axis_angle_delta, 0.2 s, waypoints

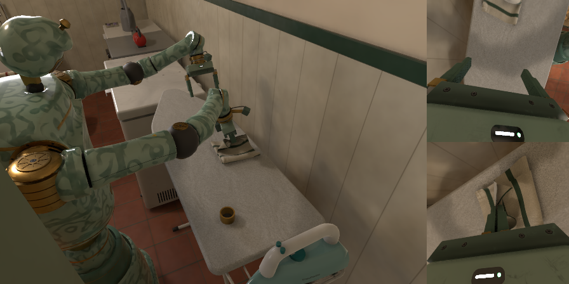R 638 37 927, 31 6 -95, -23 -96 -14, 2. L 616 275 1036, 0 -42 -91, -100 1 -1, 110. Camera 260 -738 1561, 28 75 -60, 92 -39 -5

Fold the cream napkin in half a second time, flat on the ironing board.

right position: 0.0 0.0 -0.1; rotation: -0.06 -0.96 -0.29 0.1; gripper: 0.0
left position: 0.0 0.0 0.0; rotation: -0.87 -0.49 0.08 0.1
